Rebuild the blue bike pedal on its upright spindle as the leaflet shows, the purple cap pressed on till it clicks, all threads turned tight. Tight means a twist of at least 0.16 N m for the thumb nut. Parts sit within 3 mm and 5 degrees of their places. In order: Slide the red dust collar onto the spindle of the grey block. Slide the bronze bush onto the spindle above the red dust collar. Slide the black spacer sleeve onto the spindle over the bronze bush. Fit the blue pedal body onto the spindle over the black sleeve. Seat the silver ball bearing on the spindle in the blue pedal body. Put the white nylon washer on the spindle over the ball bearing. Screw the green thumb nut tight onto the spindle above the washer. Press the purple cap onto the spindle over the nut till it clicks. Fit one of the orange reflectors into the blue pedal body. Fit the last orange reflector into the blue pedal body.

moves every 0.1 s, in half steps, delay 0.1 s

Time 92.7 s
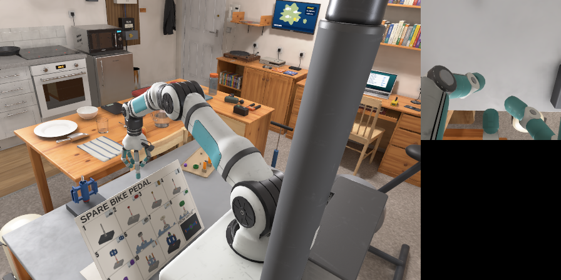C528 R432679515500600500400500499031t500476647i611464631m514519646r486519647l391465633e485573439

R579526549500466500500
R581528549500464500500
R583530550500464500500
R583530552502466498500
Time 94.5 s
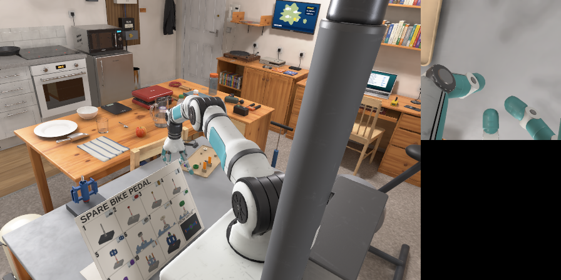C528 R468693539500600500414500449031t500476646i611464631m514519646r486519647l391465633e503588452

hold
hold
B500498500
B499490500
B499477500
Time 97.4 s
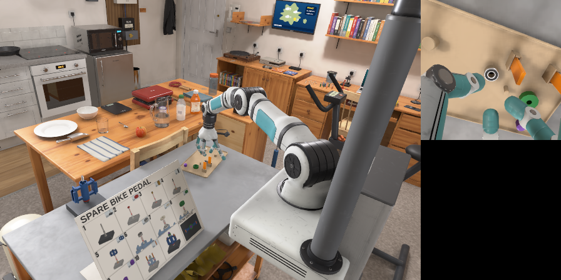C528 R507699582500600500414500449031t500476646i611464631m514519646r486519647l391465633e541593496

R500548496
R502538498
R502526498
R500512498
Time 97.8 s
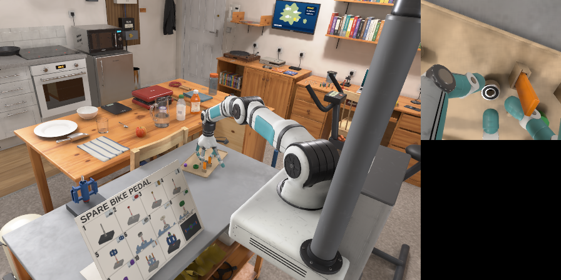C528 R507710581500600500414500449031t500476646i611464631m514519646r486519647l391465633e541602496

R500502496
hold
hold
Rt500501500i502499498m499499500r501499500
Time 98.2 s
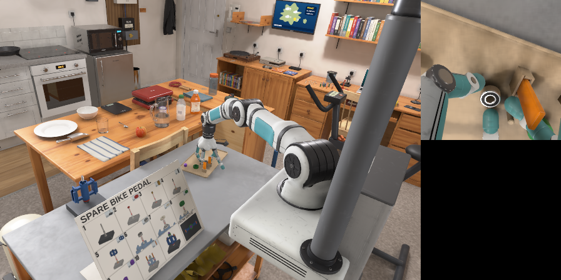C528 R507712581500600500414500449031t500476646i611464631m514519646r486519647l391465633e541603496

Rt500504500m497496500r503496500
hold
Rt500504500i501500499m497496500r503496500
Rt500504500m497496500r503496500
Rt500504500m497496500r503496500
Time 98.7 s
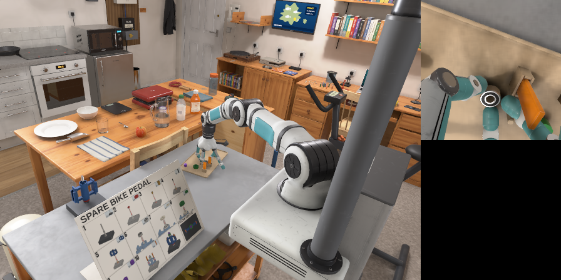C528 R507712581500600500414500449023t500480646i613463629m511515647r489515647l391465633e541603496

Rt500501500m497496500
Rt500503498i501500499m498498498r502497498l497499497
Rt500505497i498501502m498497497r503497497l500499500
R500492498i496501503l502500502
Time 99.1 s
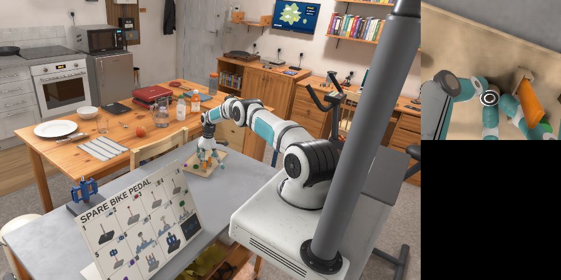C528 R507712581500600500414500449018t500481647i611464631m510513647r490513647l391465633e541603496

R498480498t500504498i496501504r502497498l503501502
R487462488i496501503l503501502
R472448479500498500500i495502504l503501502
R451440466l505502504
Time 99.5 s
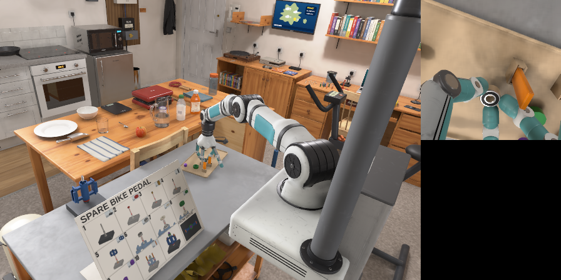C528 R505707580500600500414500449018t500482646i606466635m510513646r490513647l395466635e540599496

R435440454500496500500i496501503l506502504
R425444449500496500500
R421450449500496500500
R420454447498496500500i498500501l502501501
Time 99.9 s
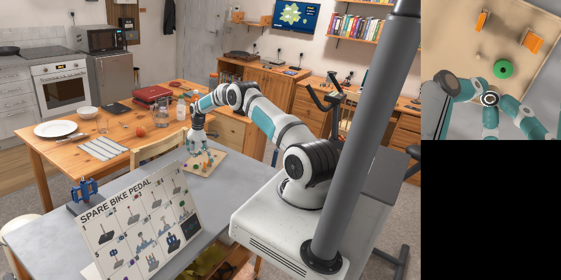C528 R491695571500600500415500447018t500482646i602467638m510513646r490513647l401468640e534585492

R420456447498496500500
R420458447500496500500
R420458447500494500500i498501501
R420460447500494500500
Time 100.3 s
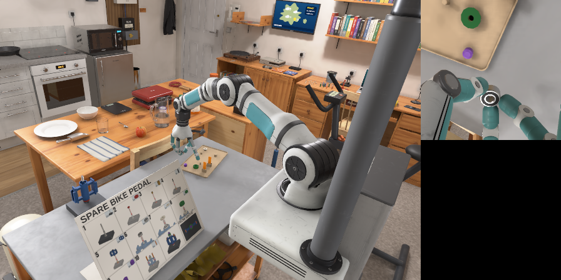C528 R473686560500600500417500444018t500482646i600467639m510513646r490513647l402468640e526579485

R420462447500496500500
R420462447500496500500
R420462447500496502500
R420464445498496502500
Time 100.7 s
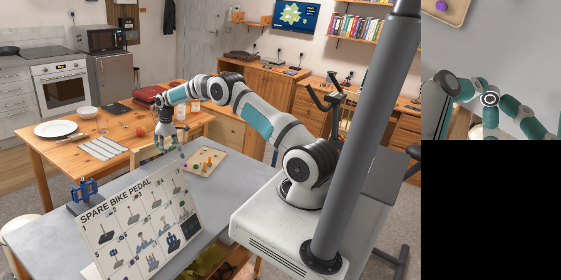C528 R455678548501600500419501441018t500482646i598468640m510513646r490513647l402468640e518576478

R420464447498496500500
R420466447500496500500
R420468447500496500500
R422468447500496502500
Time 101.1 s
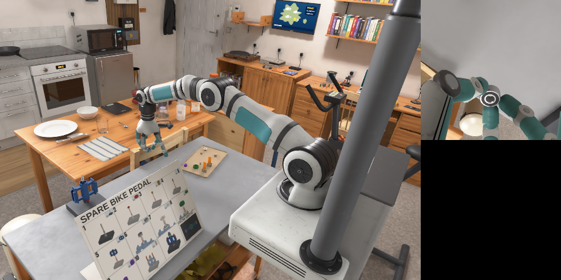C528 R439672538501600500421500439018t500482646i598468640m510513646r490513647l402468640e511578472

R427472451500496502500
R446478464
R468486476500498500500
R489490491
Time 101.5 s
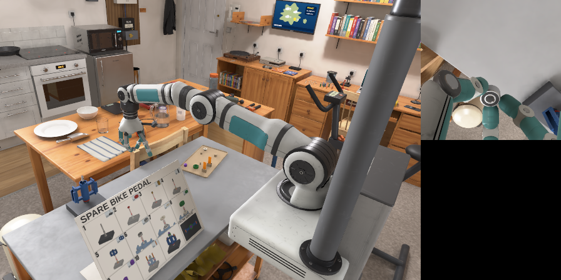C528 R422666528500600500422500437018t500482646i598468640m510513646r490513647l402468640e504588467

R500496496
hold
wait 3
R508498501
hold
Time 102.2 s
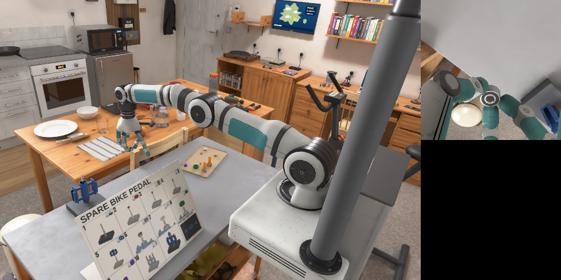C528 R421666527500600500422500437018t500482646i598468640m510513646r490513647l402468640e503590466

hold
hold
B500501500
B500507500
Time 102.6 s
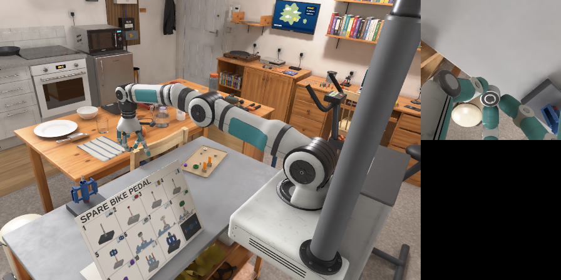C528 R422666527500600500422500437018t500482646i598468640m510513646r490513647l402468640e503590466

Rt500505498i499500500m499498499 B501518500
B502532500
B502544500
B502553499
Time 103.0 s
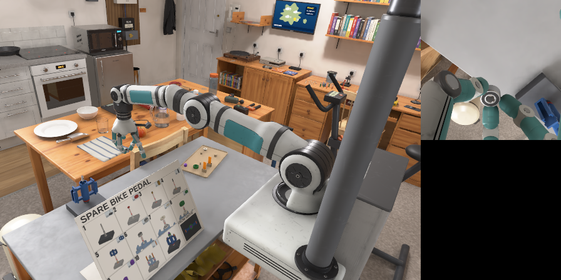C528 R416666521500600500422500437018t500482646i597468640m510513646r490513647l402468640e498590461

B503559499
B503562500
R504498500 B503562500
B502559500
